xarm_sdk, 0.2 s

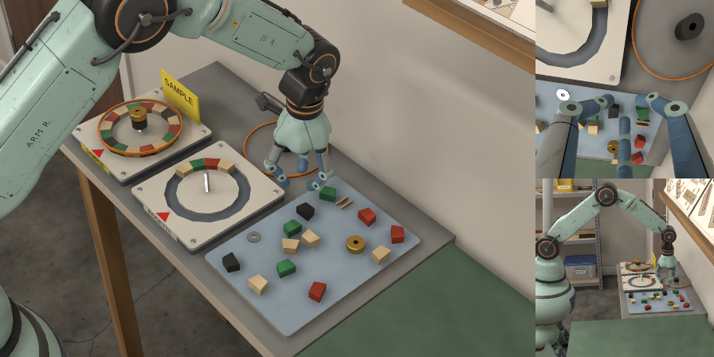R 551 -5 62, -1 2 -100, 95 -31 -2, 34, tips 0 -26 147, 22 13 147, -21 12 146. Base. Camera -82 -757 1002, 43 58 -69, 80 -60 -1
arm.set_servo_cartesian([551.0, -4.9, 61.9, -178.8, -0.9, 71.8])
arm.set_gripper_position(205)
arm.move_thumb(0.0, -25.6, 146.5)
arm.move_index(22.1, 12.6, 146.7)
arm.move_middle(-21.2, 12.2, 146.4)
base.move(0.0, 0.0, 0.0)

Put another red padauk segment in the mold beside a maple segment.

arm.set_servo_cartesian([579.1, -63.9, 55.9, -179.8, -0.3, 64.3])
arm.set_gripper_position(209)
arm.move_thumb(0.0, -25.9, 146.5)
arm.move_index(22.3, 13.0, 147.1)
arm.move_middle(-21.5, 12.3, 146.5)
